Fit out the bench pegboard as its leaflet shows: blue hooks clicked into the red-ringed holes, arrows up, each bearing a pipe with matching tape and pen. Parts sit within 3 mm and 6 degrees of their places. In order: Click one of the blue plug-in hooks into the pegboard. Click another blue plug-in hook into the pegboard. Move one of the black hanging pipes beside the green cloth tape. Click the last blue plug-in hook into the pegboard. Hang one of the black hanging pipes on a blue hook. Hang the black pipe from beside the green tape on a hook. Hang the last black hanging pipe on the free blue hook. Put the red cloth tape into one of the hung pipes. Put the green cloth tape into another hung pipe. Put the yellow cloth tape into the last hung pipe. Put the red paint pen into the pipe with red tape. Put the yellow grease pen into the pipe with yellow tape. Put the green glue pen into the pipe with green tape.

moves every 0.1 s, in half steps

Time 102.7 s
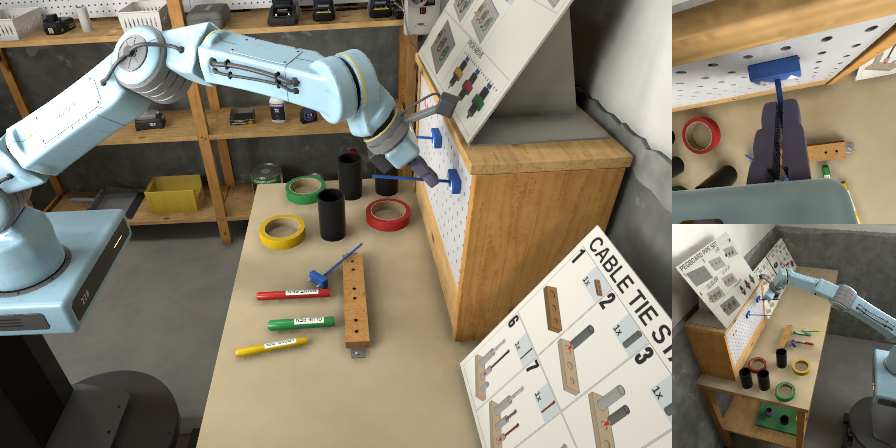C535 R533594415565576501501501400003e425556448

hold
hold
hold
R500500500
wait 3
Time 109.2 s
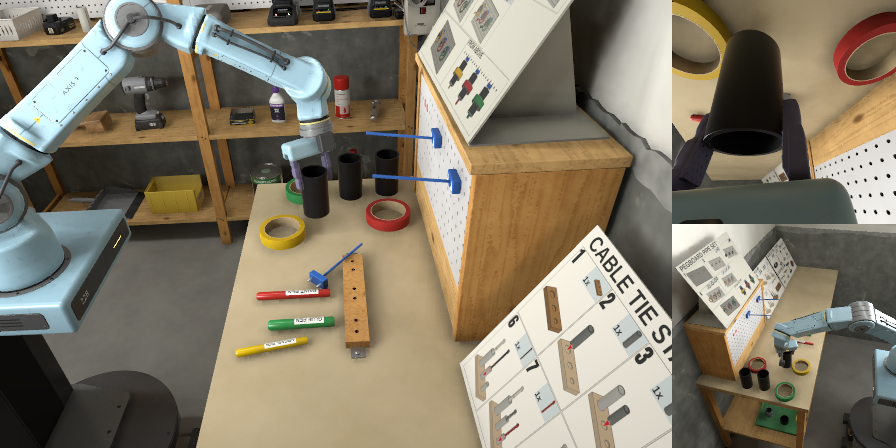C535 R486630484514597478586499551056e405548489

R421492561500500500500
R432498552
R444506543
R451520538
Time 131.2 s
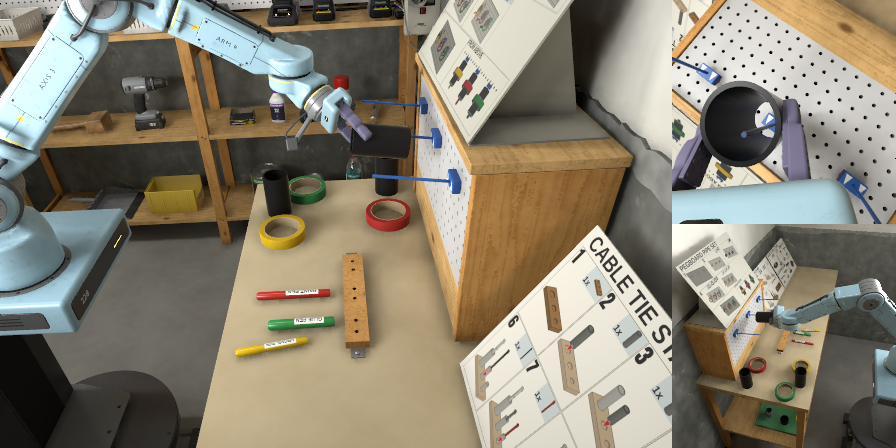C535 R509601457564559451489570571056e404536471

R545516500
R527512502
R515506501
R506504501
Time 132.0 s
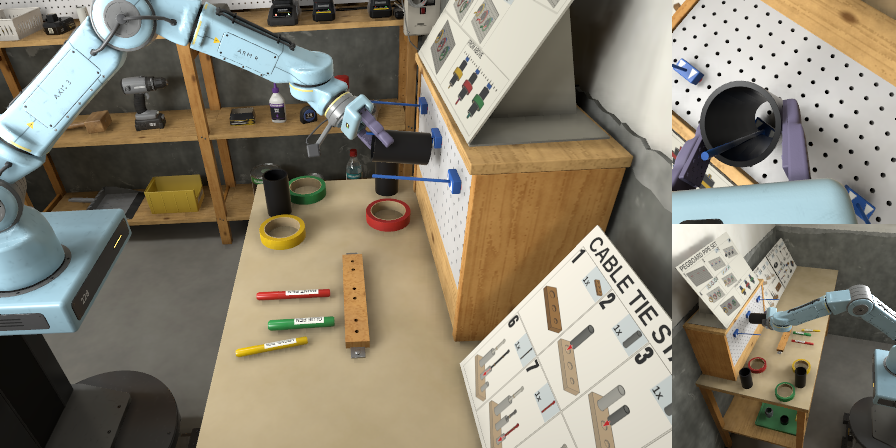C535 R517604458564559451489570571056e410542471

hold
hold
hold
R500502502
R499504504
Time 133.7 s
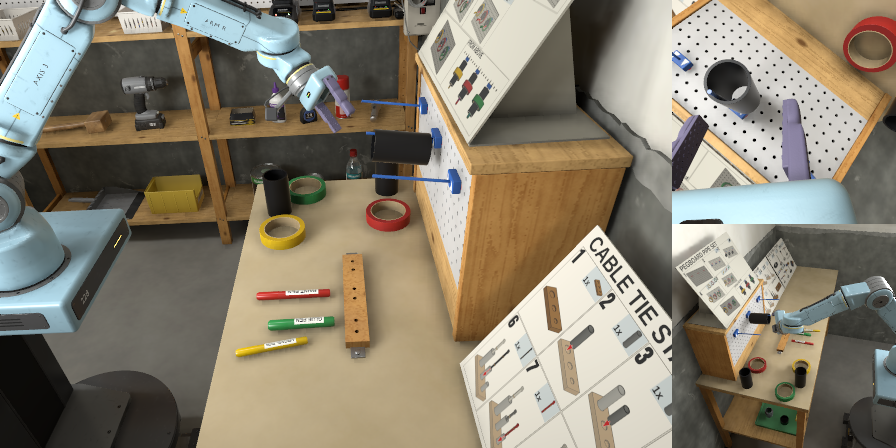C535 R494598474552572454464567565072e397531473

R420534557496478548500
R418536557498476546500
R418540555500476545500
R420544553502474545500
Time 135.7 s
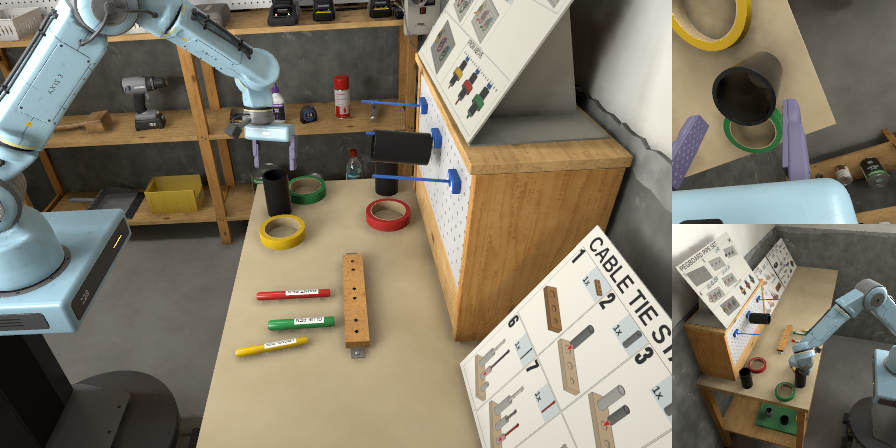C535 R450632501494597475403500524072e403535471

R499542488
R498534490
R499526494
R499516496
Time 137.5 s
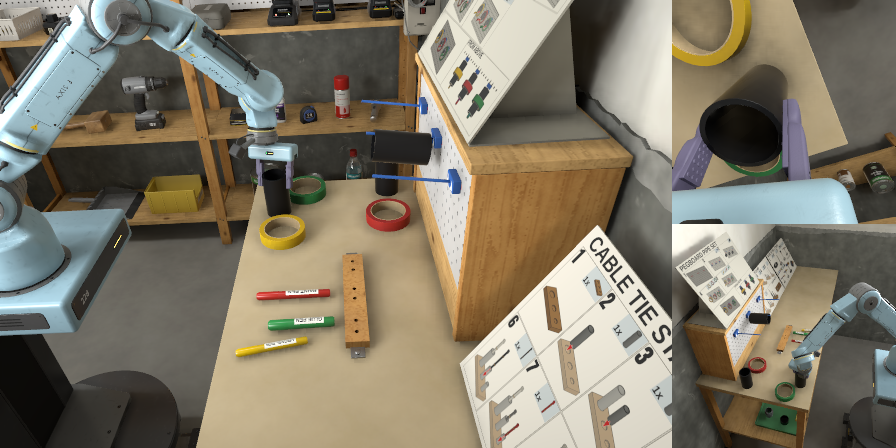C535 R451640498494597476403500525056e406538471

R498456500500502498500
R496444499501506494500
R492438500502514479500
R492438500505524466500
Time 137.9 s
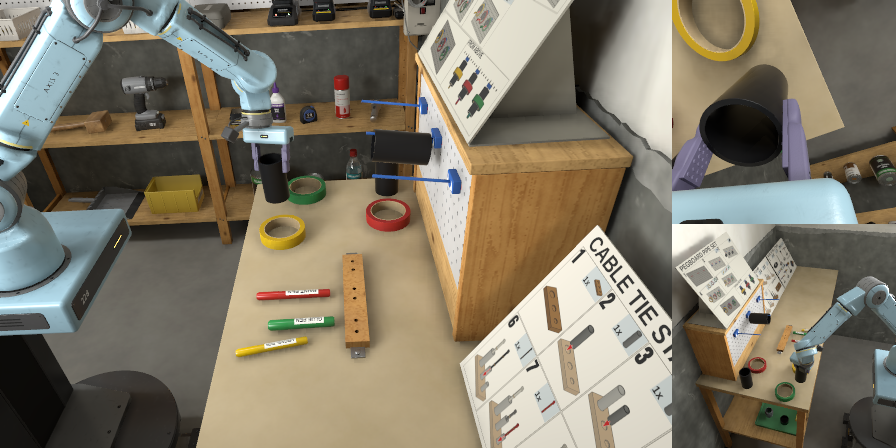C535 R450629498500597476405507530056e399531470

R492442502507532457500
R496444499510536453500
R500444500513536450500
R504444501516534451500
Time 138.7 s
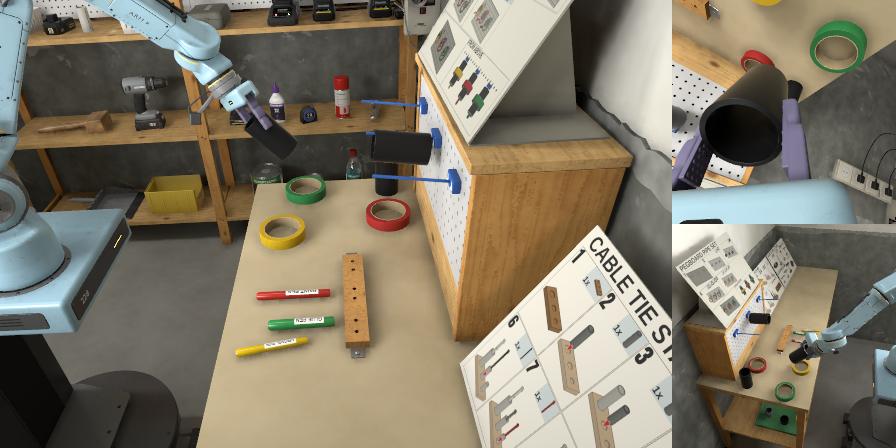C535 R453606498553584486451543576056e371515469

R537464500526524461500
R539466500527522463500
R539468502528520467500
R543472501528518469500
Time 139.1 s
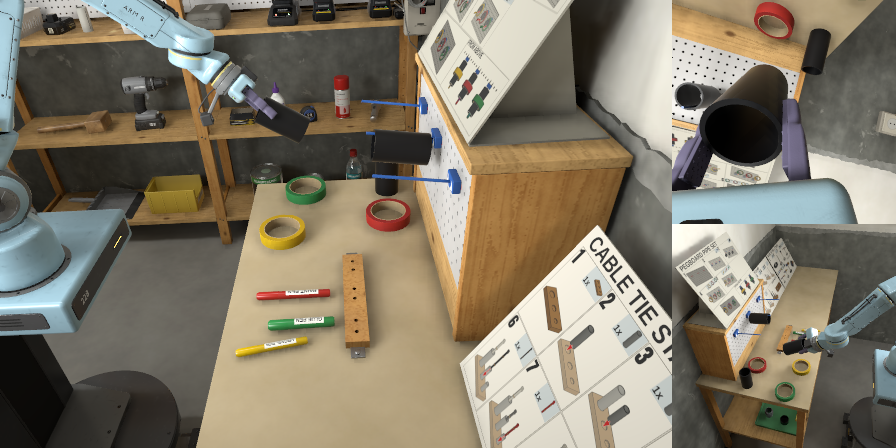C535 R461599498571569491475537590056e368515472

R545474500526514472500
R546478502525512474500
R549480501525512476500
R549482501525510476500
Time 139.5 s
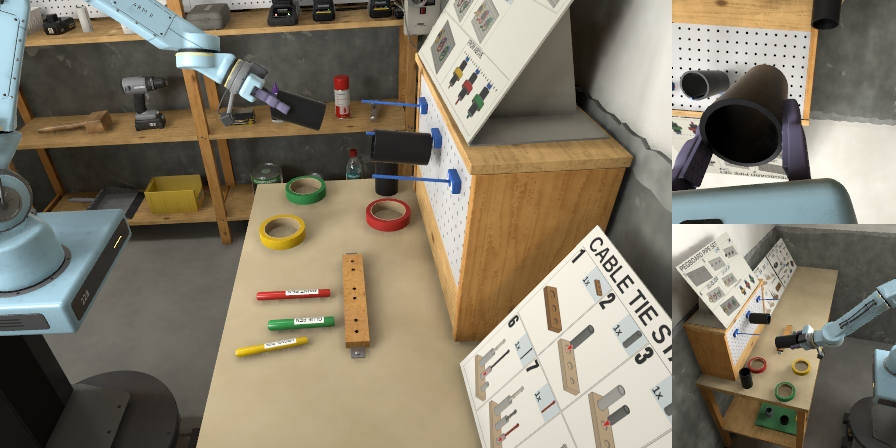C535 R471594498583556496490522597056e369517476

R535488500519506484500
R521492502512504489500
R519494502510504492500
R529494500512502489500
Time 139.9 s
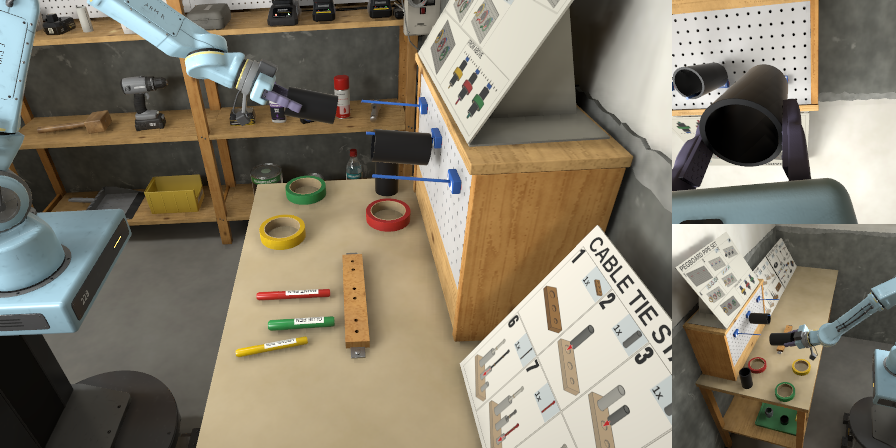C535 R477592499588548498496512599056e373518476

R545494500517504486500
R553496500521504483500
R537498502514502489500
R512498499505502495500
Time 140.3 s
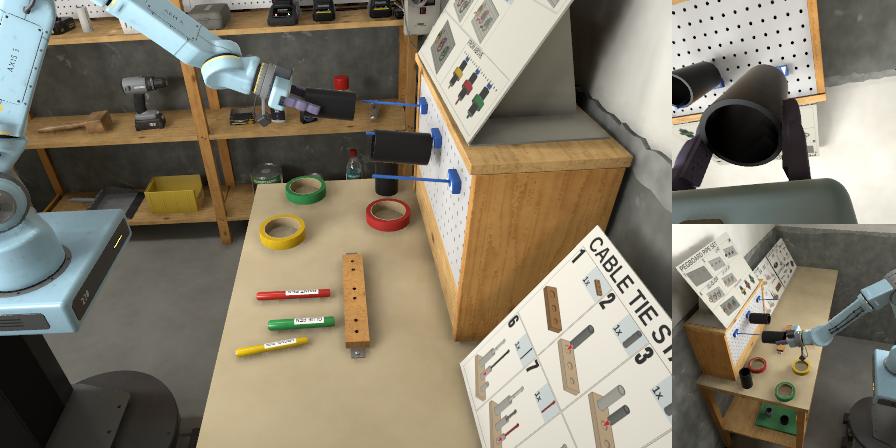C535 R487592499592539501499500600056e380521475

hold
hold
R512504499500498500500
R527508502
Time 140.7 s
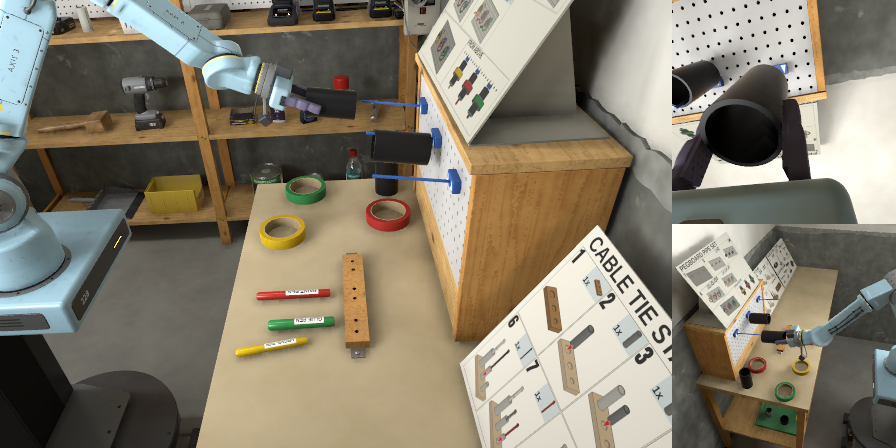C535 R487591499592538501499499600056e381522475

R546512502e530522514
R560510503e539530518
R568508501e544534515
R569508499e546534512
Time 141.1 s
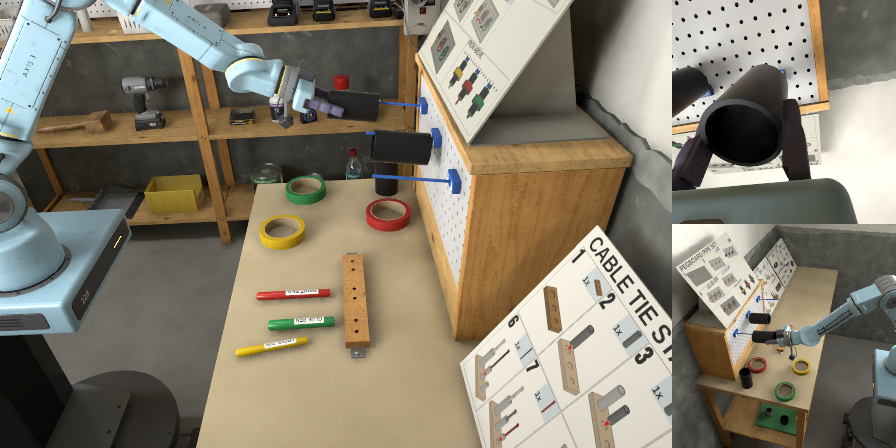C535 R500594499592539502498499600056e389528478

R566508500e543536511
R566510500e543540511
R555514500e539538510
R543516501e530530508
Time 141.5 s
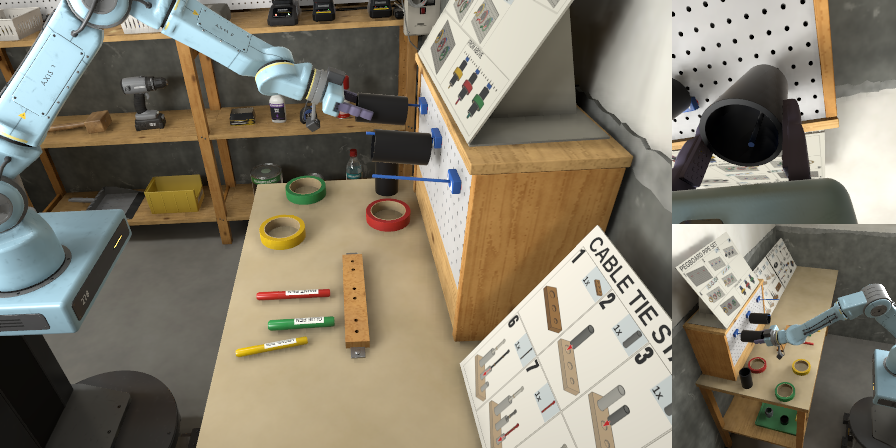C535 R514596499592539502498499600056e399536480

R525512501e520520506
R513508501
R506504501
R504502499
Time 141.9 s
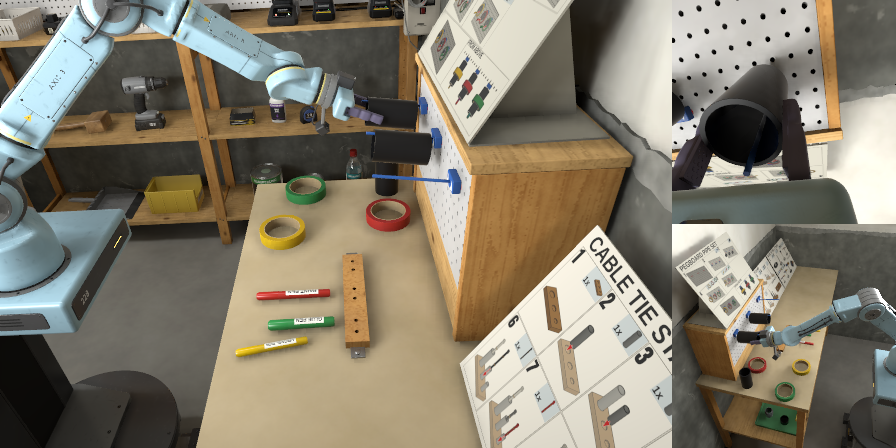C535 R517598499592539502498499600056e402539481

R502502500
R500502500500500500516
hold
hold
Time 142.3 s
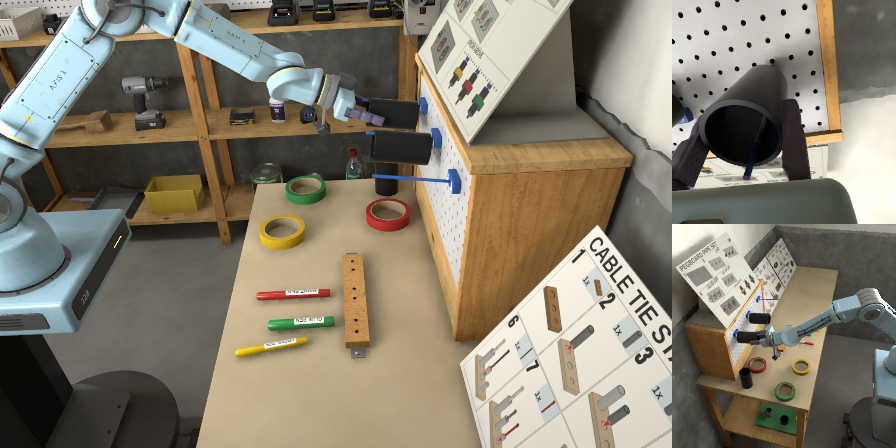C535 R518599499592539502498499600066e402539481

hold
hold
R499500504
R499498506
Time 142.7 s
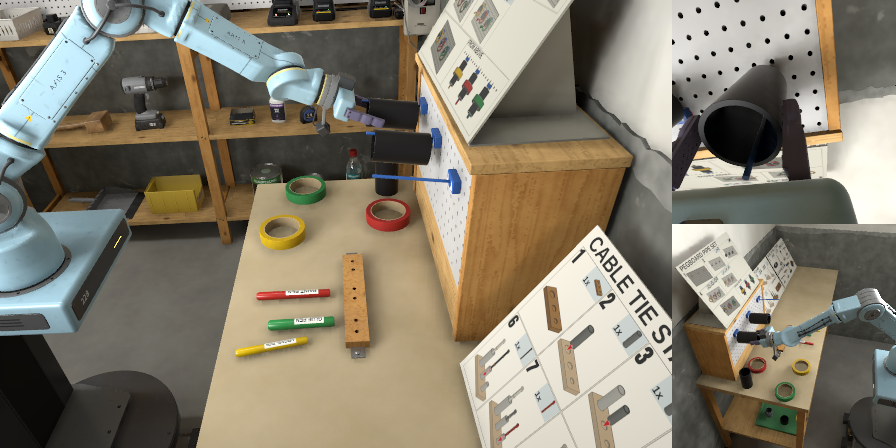C535 R518599500592539502498499600072e402539481

hold
R500500502
hold
hold
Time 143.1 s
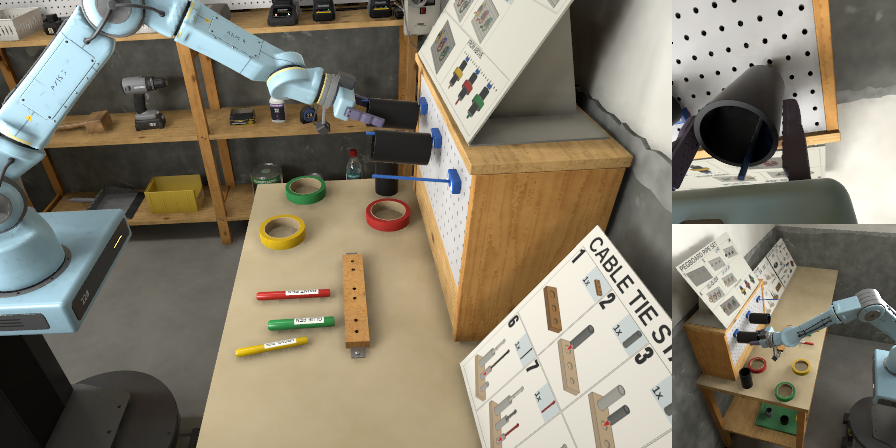C535 R518599500592539502498499600072e402540482

R485494499
R469488499
R449478499
R439480503e454460496
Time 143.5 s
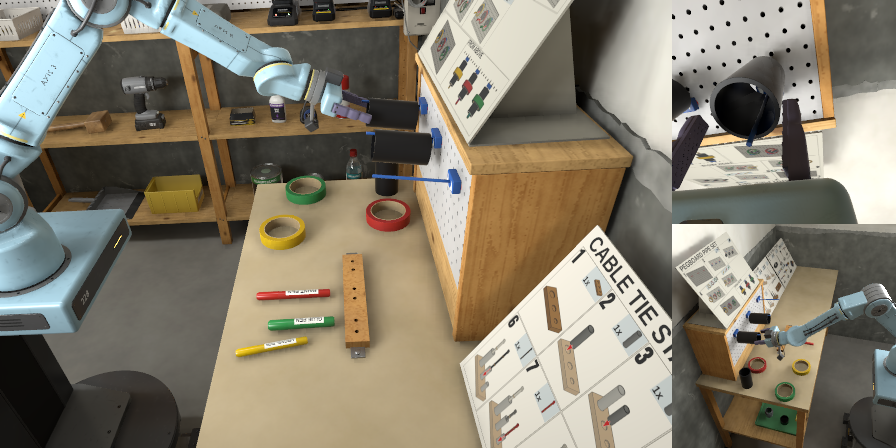C535 R510596500592538502498499600072e398535480

R448512524501500504500
R465554547500500508500
R491582559498500511500
R506588562500500508500e525558556
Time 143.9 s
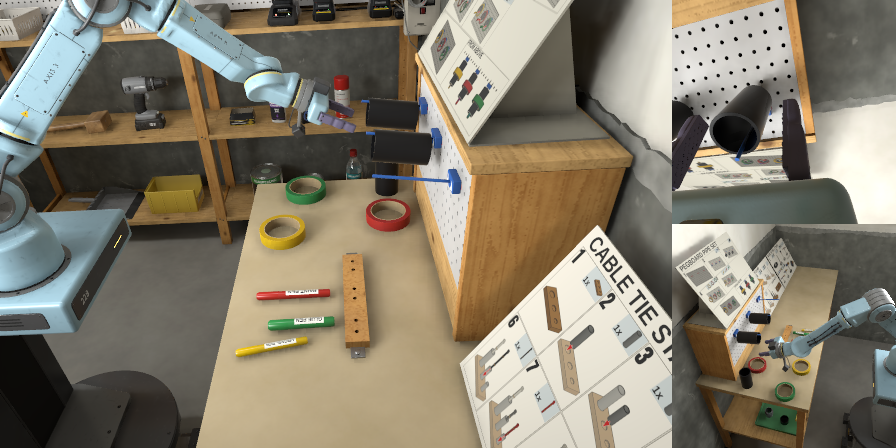C535 R504607510590543502498499600072e395536486

R516592562500500508500e531570557
R521588557500500508500e532572550
R516558535e521550532
R510530516500500502500
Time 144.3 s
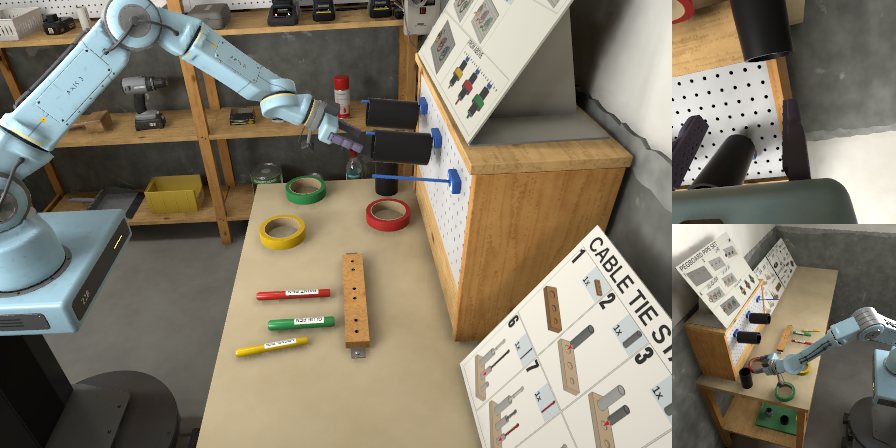C535 R508623520588547502498499600072e401550496

R507522513
R512532518500500502500
R526546523501500504500
R531548522499500504500
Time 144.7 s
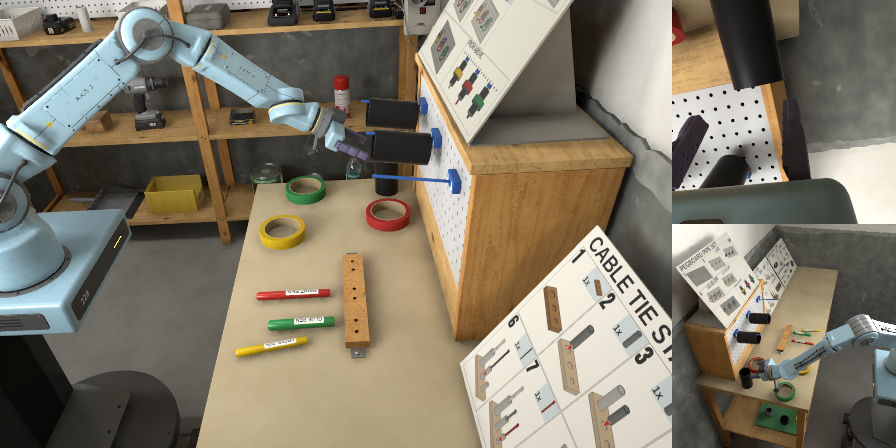C535 R512630524587549502499499600072e405557499

R523532513
R507510505500500502500
R500498500
hold
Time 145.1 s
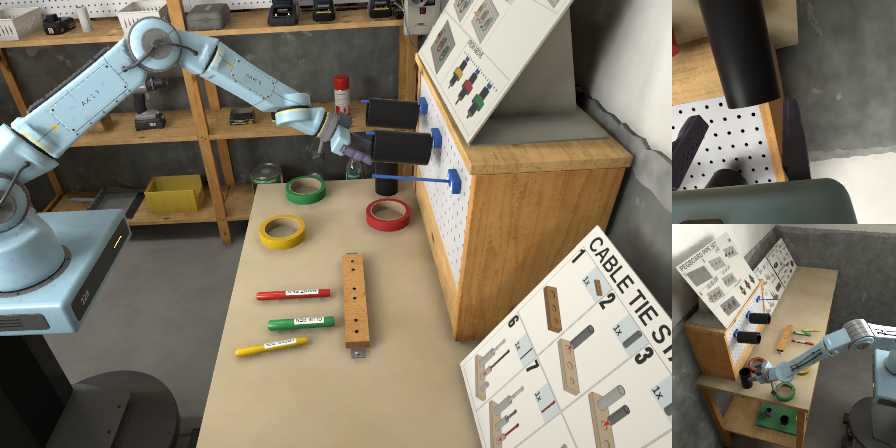C535 R514633525586550502499499600072e407561500

hold
R518510498e509520504
R536522498
R545528500
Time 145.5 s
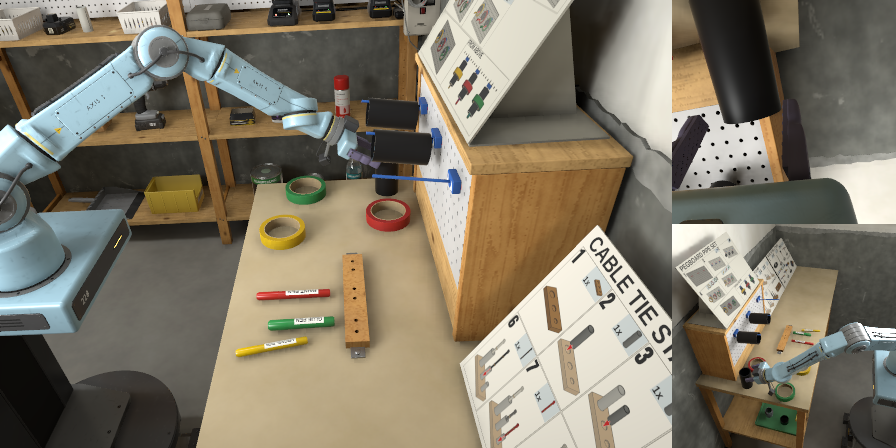C535 R519636525586551502499499600072e409566500

R539522500
R531516499
R523512501
R516508500
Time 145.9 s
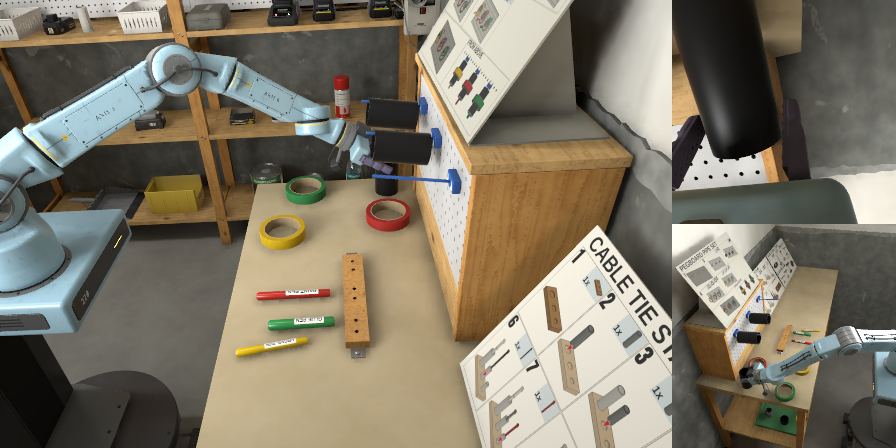C535 R525639525586550502499499600072e415573498

R509504502
R503502497
R501500494500500500460
R501500494500500500460
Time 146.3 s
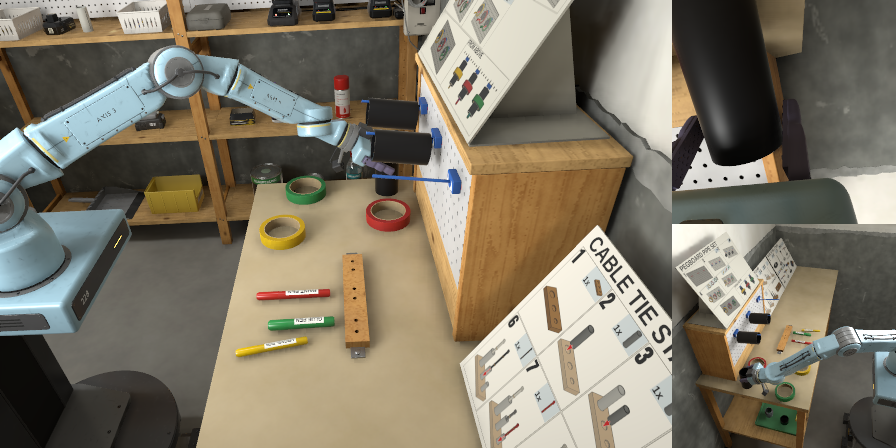C535 R526640524586550502499499600068e416574497

R501500496500500500460
R501500496500500500460
R500500498500500500490
R500500500500500500490
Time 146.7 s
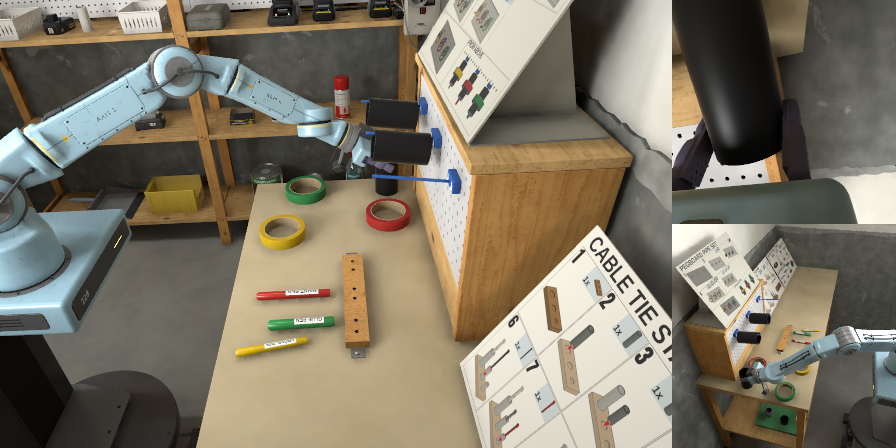C535 R526640524586550502499499600056e416574497

R500500500500500500490
hold
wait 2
R500488500
R500476498
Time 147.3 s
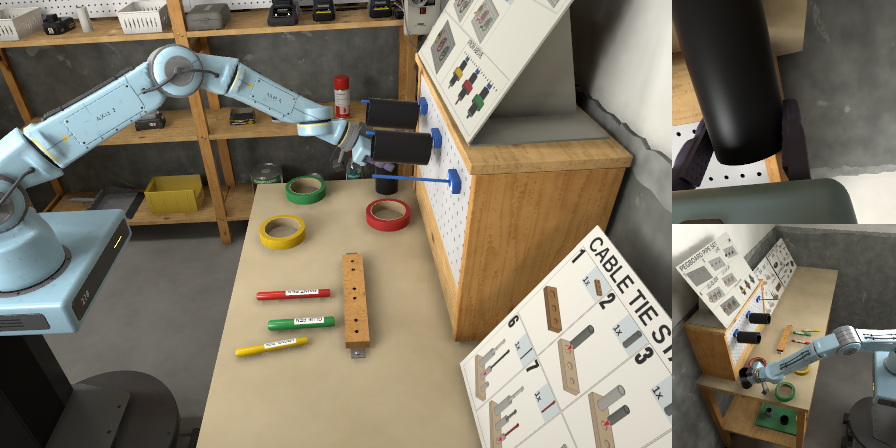C535 R526638524586550502499499600056e416573497

R494458493
R489448486504504501500
R475440471517514504500
R463446453533524509500
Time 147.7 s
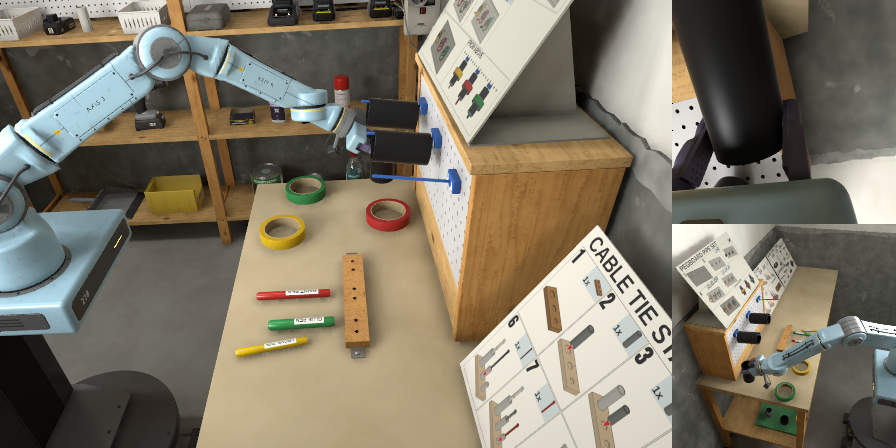C535 R522627519585552500506490599056e413563494

R452450439546534512500
R448456432552542515500
R444460424550542513500
R443462416548542512500
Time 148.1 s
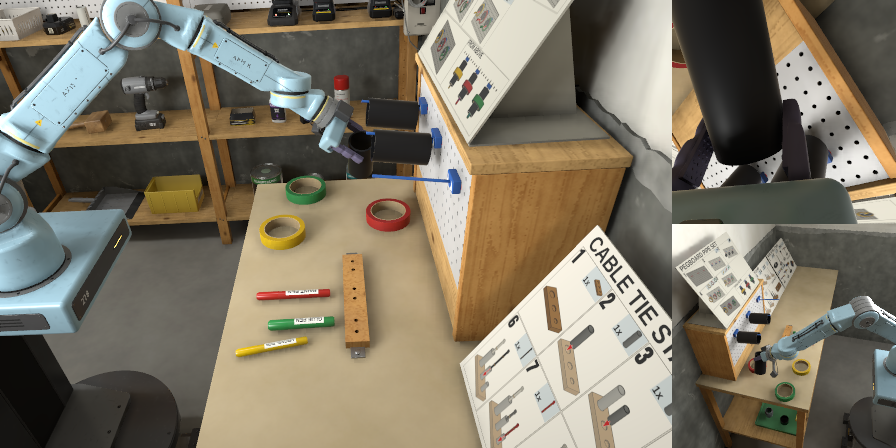C535 R510618503580560497536457583056e406546485

R442464415546542512500
R446466412543542511500
R447468407541544511500
R449468407541546509500
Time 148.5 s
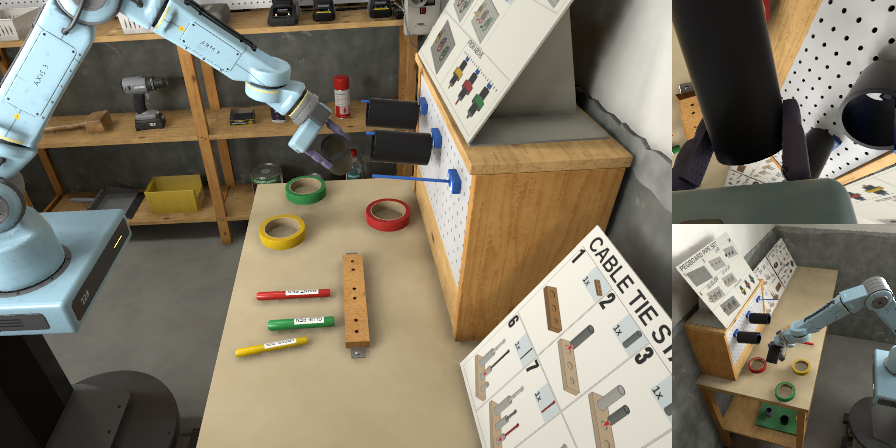C535 R499610485573568493561439550056e398531473

R452470402541548509500
R453472406539546510500
R456472403539548508500
R460474404536548506500
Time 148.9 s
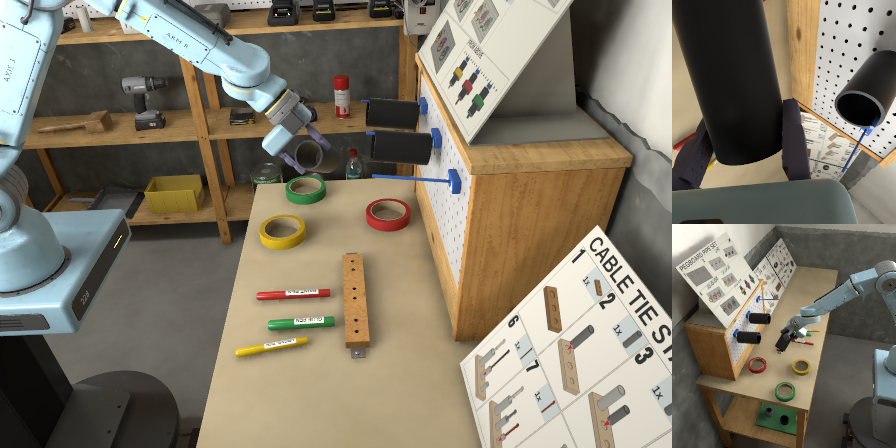C535 R489604464566574490575434507056e390522458

R464476402537552508500
R466474401536552506500
R471476404536552504500
R474476401534556505500e479486443
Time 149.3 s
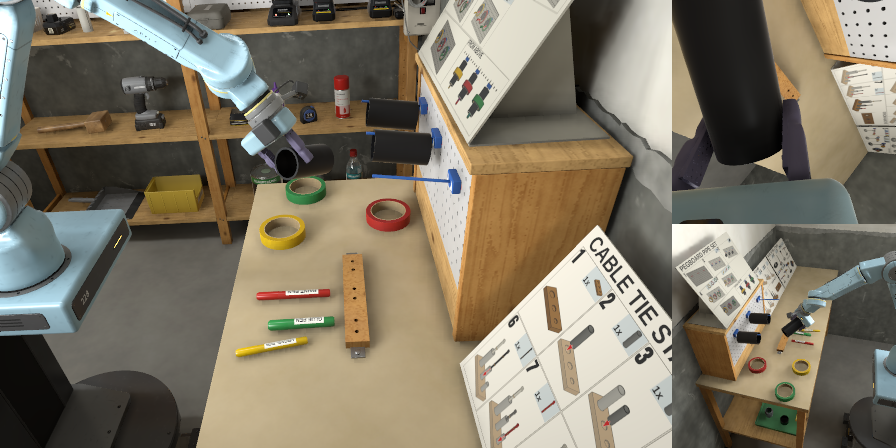C535 R482599443558580486571442461056e383517446

R481478398534558505500e487492450
R488478398534562505500e493496461
R495480403531564503500
R502482405530562504500
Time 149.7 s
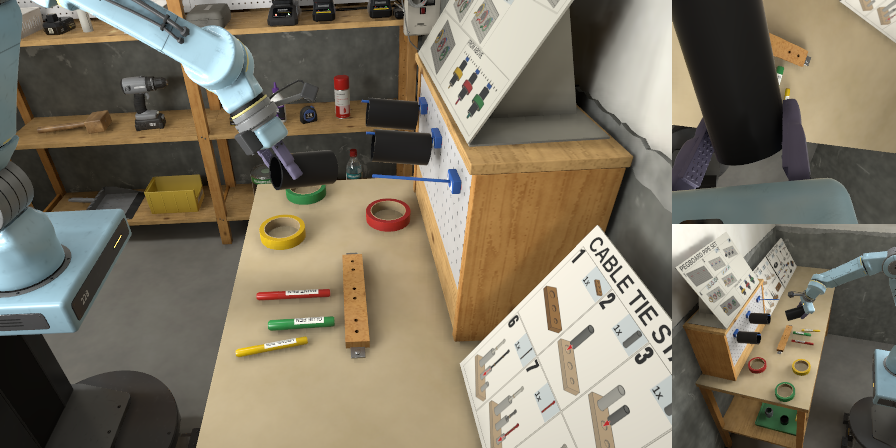C535 R479594422547586482544459420056e382515437

R504488434519542502500
R505494468508522500500
R507496478508520500500
R514496470510526500500
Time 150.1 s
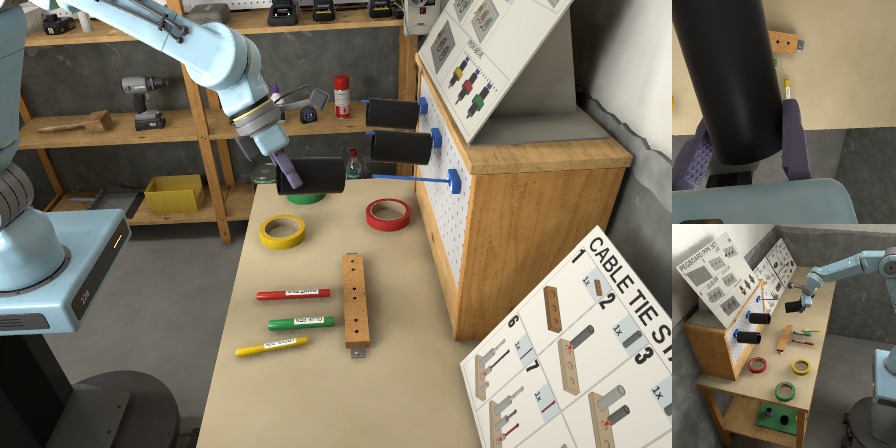C535 R481593413543588481526468409056e384517434

R529498463513536501500
R538500469515540501500
R528502479510528500500
R509500494
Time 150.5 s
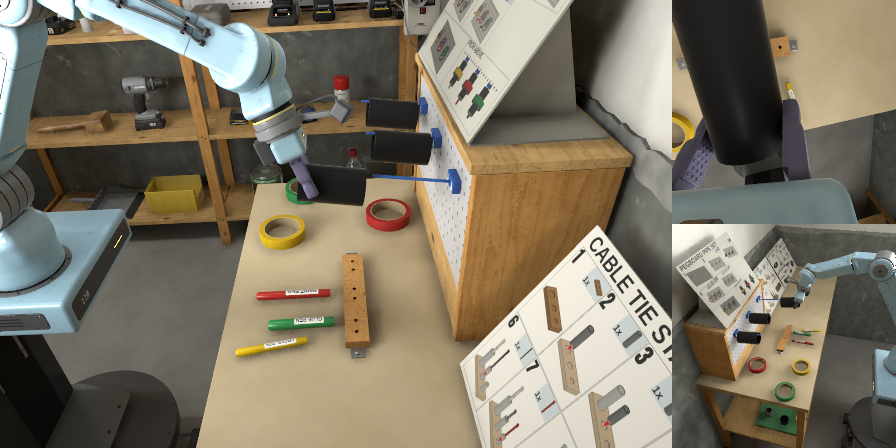C535 R487593407538590479505475403056e392521433

hold
hold
R513498503500500498500
R528494506
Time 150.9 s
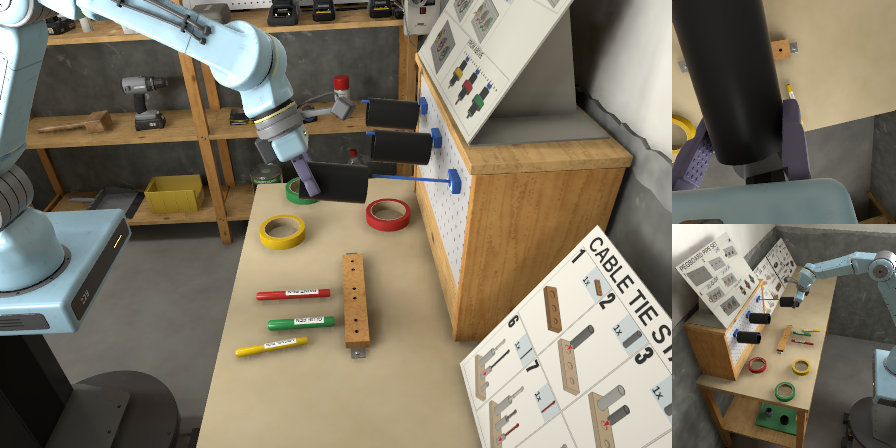C535 R489592408539590479505475403056e392522433

R548500506
R562506503
R568510501
R567510499500500498500e555548488
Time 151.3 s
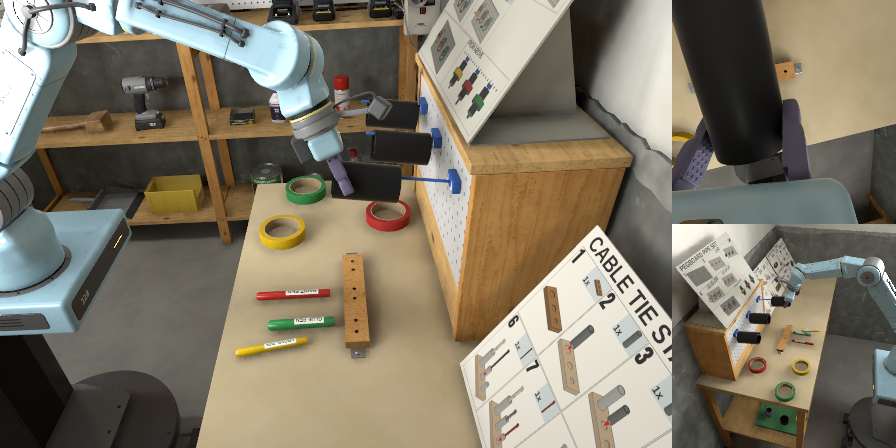C535 R502593409538590479505475403056e402529433

R567510499
R567510499
R556514504
R541516501
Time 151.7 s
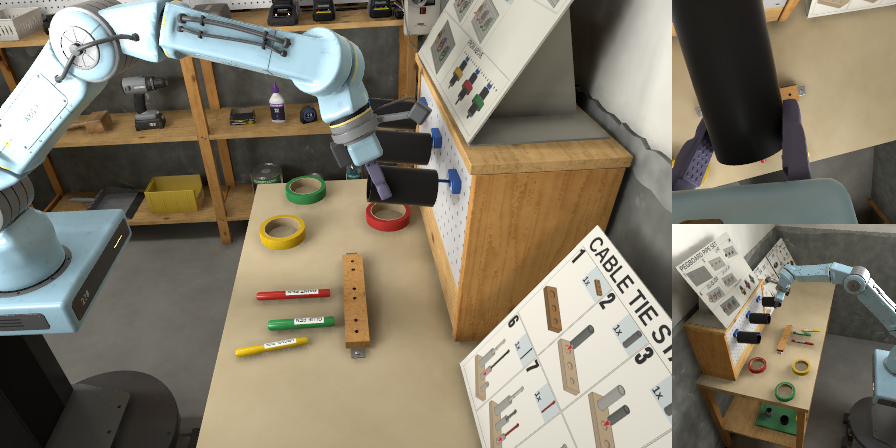C535 R515596409539590479505475403056e414541432

R527512500
R515508501
R506504501
R504504499
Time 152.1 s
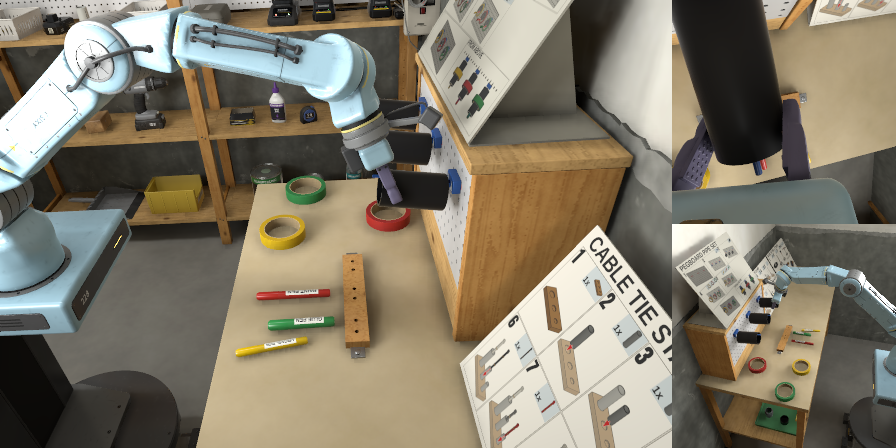C535 R518598409539590479505475403056e418546431

hold
R500502500500500500515
hold
hold
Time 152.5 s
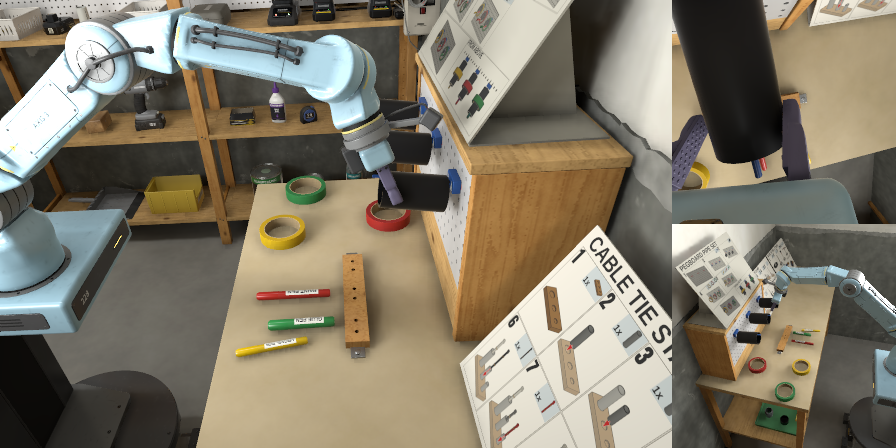C535 R518598409539590479505475403071e418546431

R500502500
hold
R499500496
R501498494
hold
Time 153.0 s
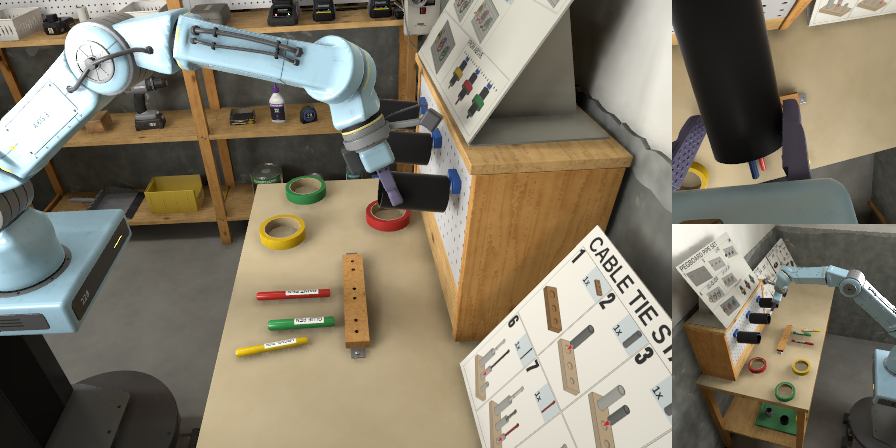C535 R518598408539590479505475403071e418546431

hold
R500500500
hold
R498496500
R493484504
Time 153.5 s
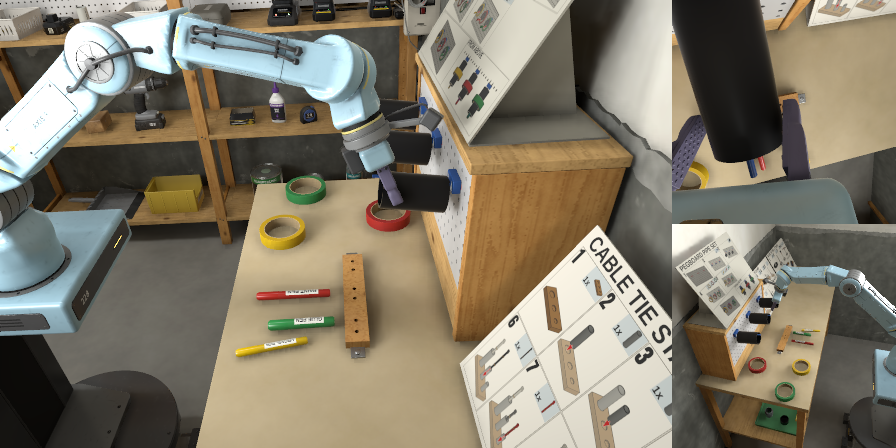C535 R518597408539590479505475403071e418546431

R487468507
R478450513
R469438519498496500500
R456444534491478504500
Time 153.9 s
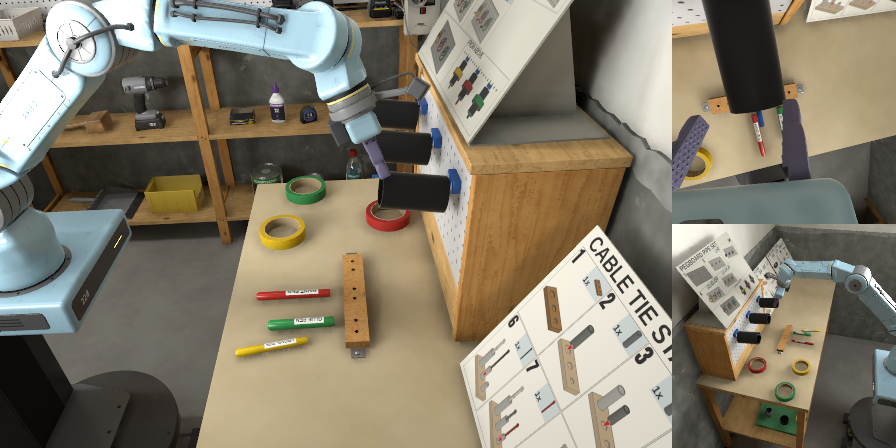C535 R512586411540589479508473404071e413539433

R450466550483458508500
R454492559475440510500
R460512560470430511460
R465530565467428509460e463468508
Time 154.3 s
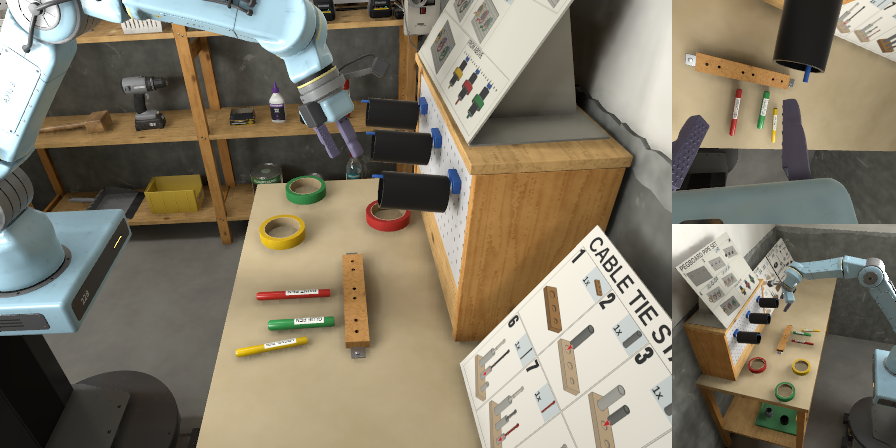C535 R503586424543588480551458425069e402528437

R467542573467430509460
R473550574467434509462
R482554576467434509500
R488560574467434509500
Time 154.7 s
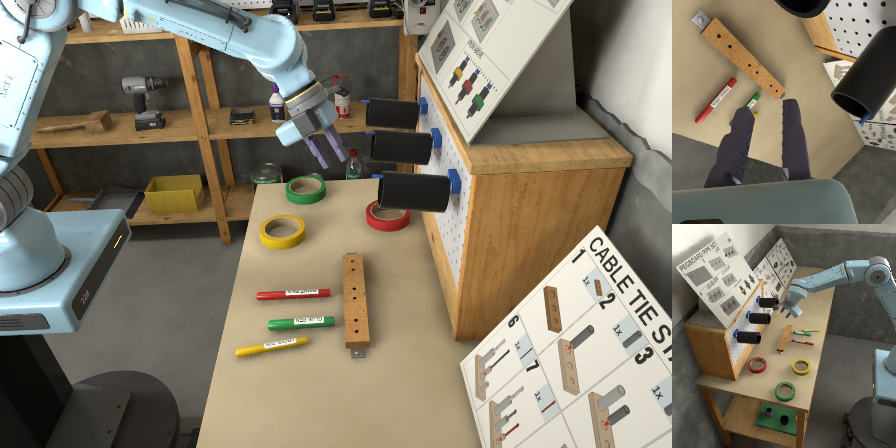C535 R498597440548586481581449472027e397525441

R492564574465434510500
R498568574465434510500
R506568572465436508500
R513570569465436508500
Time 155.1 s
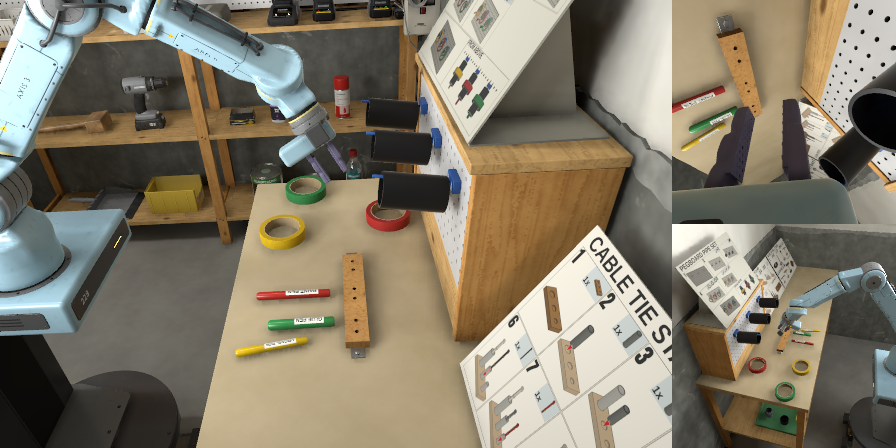C535 R498612456551584483585454528027e402528447

R518572570465438508500e541540530
R525572564464440506500
R530574561464442506500
R536576560464442506500
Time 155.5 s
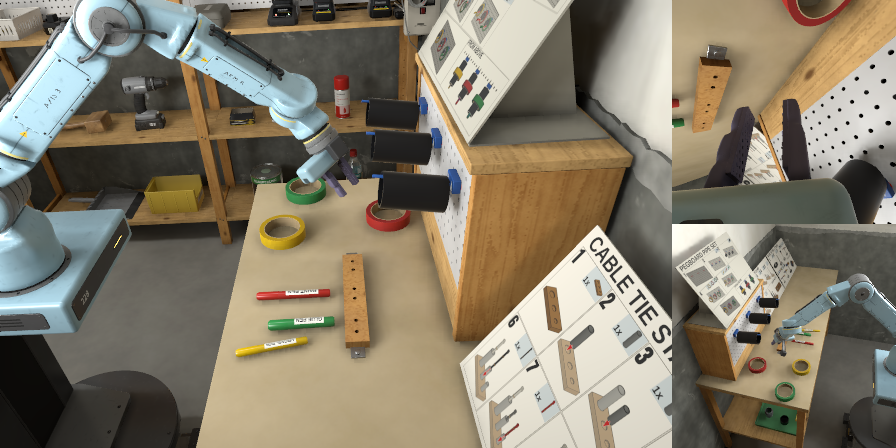C535 R504628470554582484563472572027e411538455

R538572551466446505500
R525550531476464503500
R514526517488482501500
R514518509492486500500
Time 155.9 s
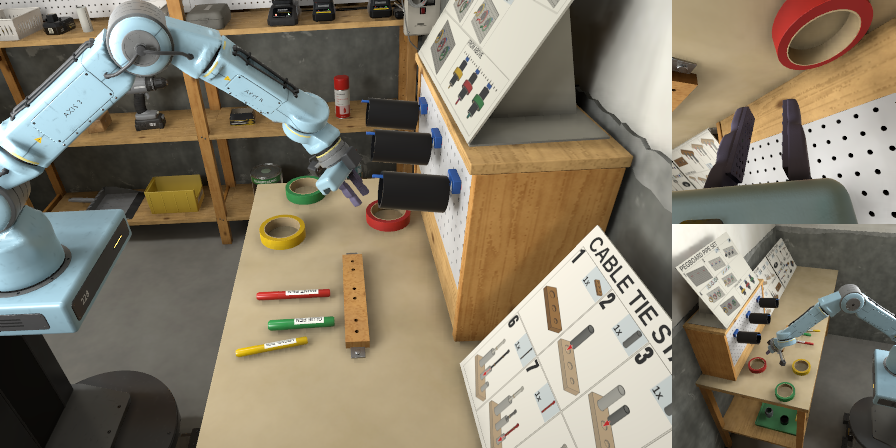C535 R509637476557581485544486589027e418548460

R521528512488480501500
R529544512482474502500
R535548511480470502500
R524534507486480503500
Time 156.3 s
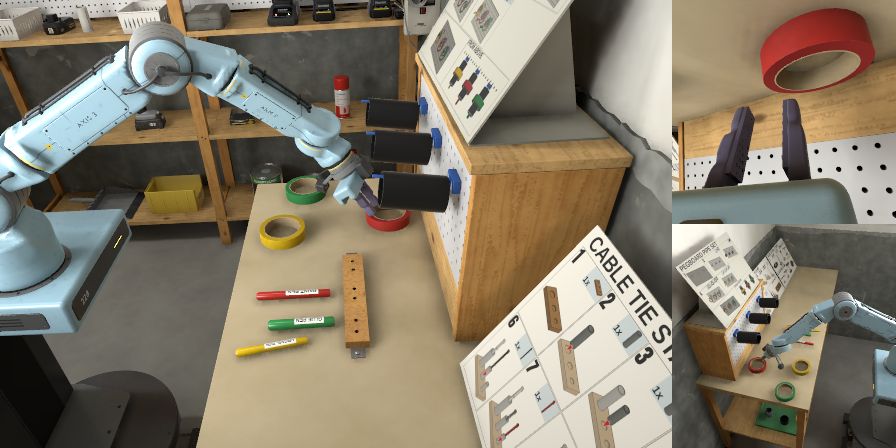C535 R515646479558580486526499597027e424557461

hold
hold
hold
R509514496
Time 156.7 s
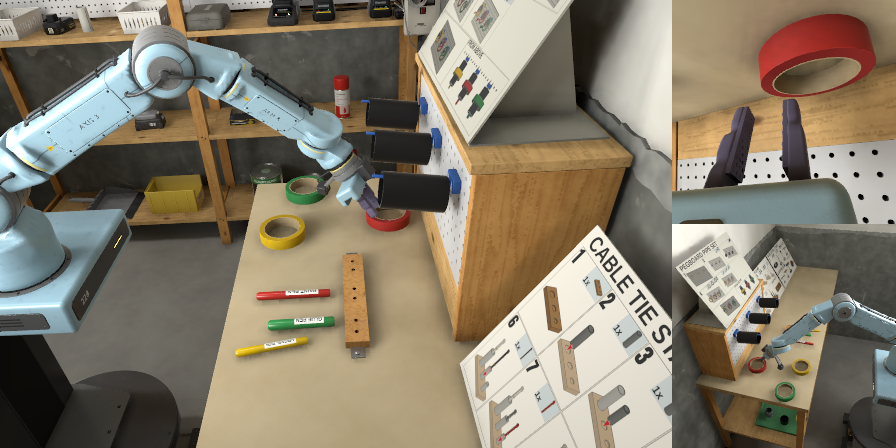C535 R516647479558580485525500597027e424558461

R515528495
R519536494
R519528494502500500500
R515522495
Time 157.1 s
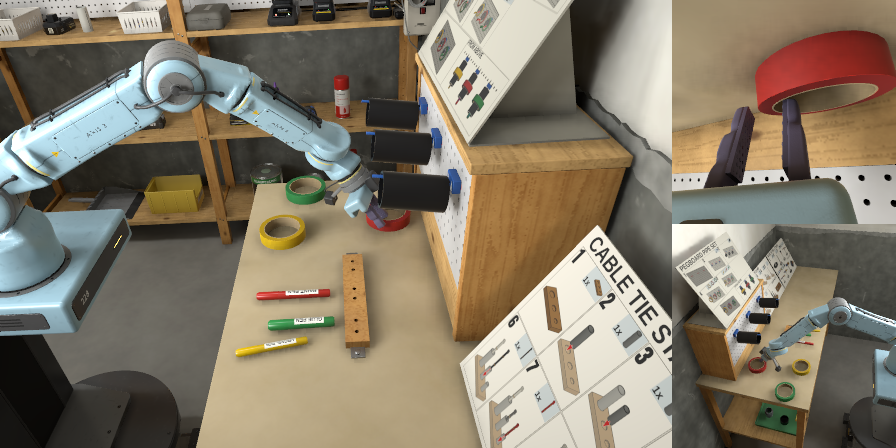C535 R520653477558580486525499597027e428565461

R511516495
R506512499
R503506497
R502502498
